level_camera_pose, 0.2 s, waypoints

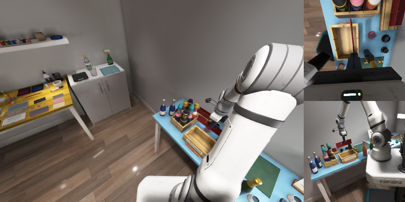R 382 576 420, 1 100 0, 79 -1 61, 0. Base. Head 1 42. Camera 775, 0 66 75, 100 0 0
R595644355501600500579499561000 B500500500 E500500

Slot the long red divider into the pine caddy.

R589655349501600500580499560000
